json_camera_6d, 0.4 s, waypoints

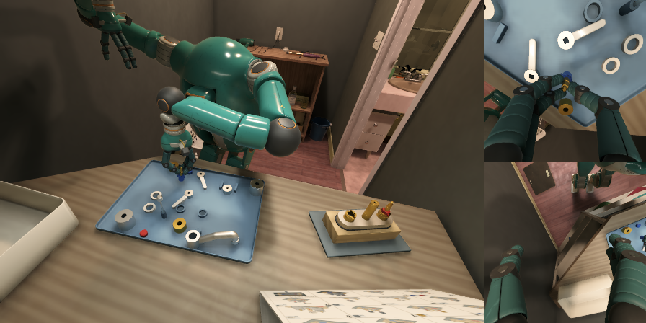R -447 -366 780, -7 78 62, 83 39 -40, 126, tips 0 -75 146, 12 74 147, -12 74 147. L -202 26 709, -7 78 62, -87 25 -42, 2, tips 0 11 145, 12 -10 147, -12 -5 146. Base. Camera 545, 7 -78 -63
{"right": {"position": [-0.447, -0.366, 0.780], "rotation": [0.549, -0.493, 0.675, 0.833, 0.386, -0.396], "gripper": 0.126, "thumb": [0.000, -0.075, 0.146], "index": [0.012, 0.074, 0.147], "middle": [-0.012, 0.074, 0.147]}, "left": {"position": [-0.202, 0.026, 0.709], "rotation": [0.486, 0.569, -0.663, -0.871, 0.251, -0.423], "gripper": 0.002, "thumb": [0.000, 0.011, 0.145], "index": [0.012, -0.010, 0.147], "middle": [-0.012, -0.005, 0.146]}, "base": [0.000, 0.000, 0.000]}

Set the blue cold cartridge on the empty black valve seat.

{"right": {"position": [-0.447, -0.366, 0.780], "rotation": [0.549, -0.493, 0.675, 0.833, 0.386, -0.396], "gripper": 0.126, "thumb": [0.000, -0.075, 0.146], "index": [0.012, 0.074, 0.147], "middle": [-0.012, 0.074, 0.147]}, "left": {"position": [-0.188, 0.014, 0.693], "rotation": [0.553, 0.546, -0.629, -0.830, 0.296, -0.473], "gripper": 0.000, "thumb": [0.000, 0.008, 0.144], "index": [0.012, -0.005, 0.145], "middle": [-0.012, -0.006, 0.146]}, "base": [0.000, 0.000, 0.000]}
